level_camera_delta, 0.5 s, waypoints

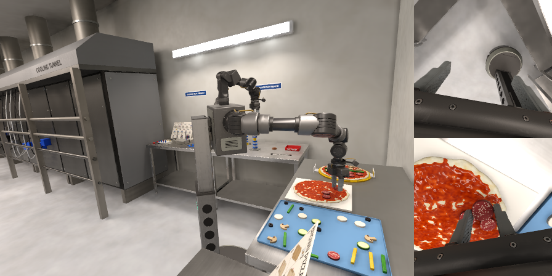R 662 546 1076, -1 100 0, 10 0 -100, 38. L 387 213 1764, 0 100 0, 10 0 -100, 110. Base. Camera 624, -2 20 98, 100 8 0

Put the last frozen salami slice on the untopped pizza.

R504506504500500499499 L500500499 B500500500
